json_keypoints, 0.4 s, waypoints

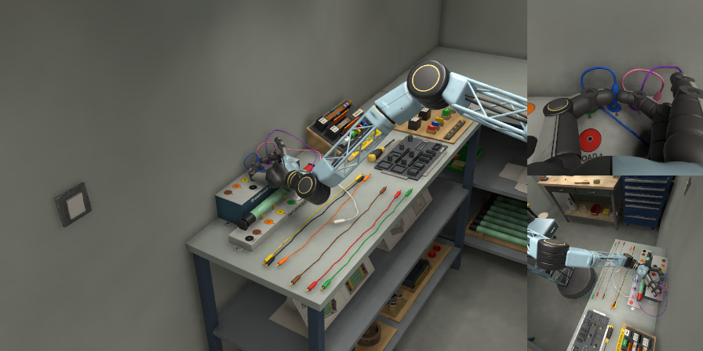R 1068 -73 120, 93 -37 -7, -35 -92 16, 3, tips 0 -15 158, 30 99 175, 0 11 162, -30 102 174. Base. Camera 141 1331 1099, 46 -71 -52, -86 -51 -7
{"arm": {"points": [956.4, -28.4, 127.4, 1071.7, -62.0, 117.8, 1063.7, -83.0, 121.4], "thumb": [0.0, -14.6, 158.5], "index": [30.3, 99.3, 175.0], "middle": [0.0, 11.4, 161.7], "ring": [-30.3, 102.2, 173.8]}, "base": [0.0, 0.0, 0.000]}

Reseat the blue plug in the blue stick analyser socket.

{"arm": {"points": [954.4, -28.1, 113.6, 1069.2, -63.7, 106.2, 1061.9, -82.1, 108.9], "thumb": [0.0, 3.5, 145.2], "index": [30.3, 100.0, 174.5], "middle": [0.0, -19.4, 138.4], "ring": [-30.3, 108.1, 169.8]}, "base": [-0.1, 0.0, 0.000]}
